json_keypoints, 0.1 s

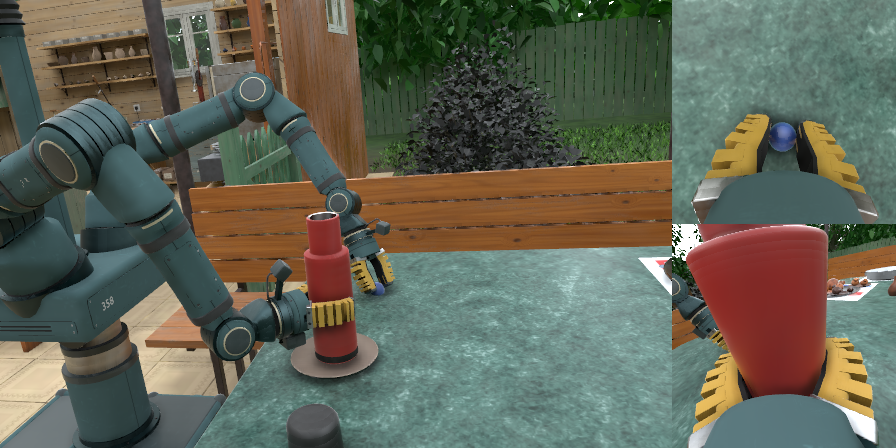R 630 -121 111, 70 71 -5, 71 -70 0, 68. L 661 147 24, 37 -34 -86, -68 -73 0, 26. Camera 848 -947 496, -23 93 -28, 97 21 -10
{"right": {"points": [545.3, -206.1, 117.3, 598.5, -90.0, 111.6, 660.9, -151.8, 111.2]}, "left": {"points": [616.4, 187.3, 127.4, 645.1, 129.5, 23.6, 676.7, 163.6, 23.7]}}

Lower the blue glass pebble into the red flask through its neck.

{"right": {"points": [543.7, -204.1, 139.9, 602.0, -92.7, 131.0, 656.4, -147.9, 134.4]}, "left": {"points": [616.6, 187.3, 126.7, 647.6, 132.1, 22.8, 674.2, 161.0, 22.9]}}
